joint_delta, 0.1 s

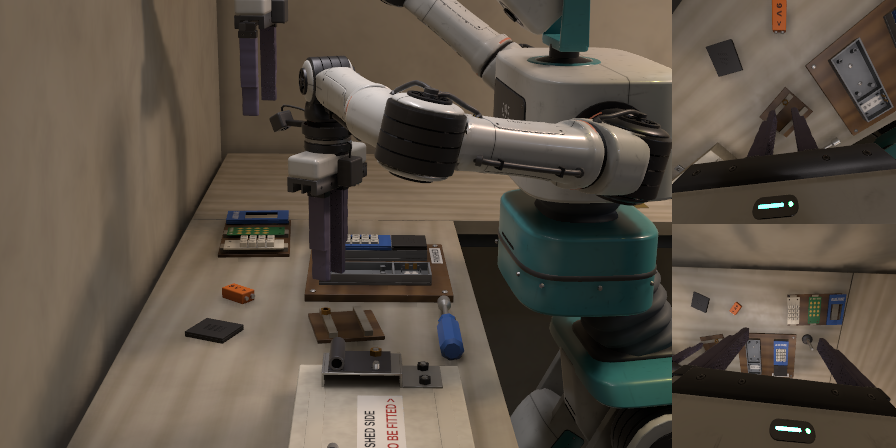R joints 132 28 -111 70 -56 103 -130, 500 -200 267, 0 0 -100, -19 -98 0, 128. L joints 103 30 -90 107 -78 93 42, 406 93 85, 0 1 -100, -57 -82 0, 28. Torso joints 302. Base. Camera 471 1493 560, -5 -96 -28, -100 5 0

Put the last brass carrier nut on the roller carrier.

R500501500501500499501500 L484490474503476464566500 B500500500
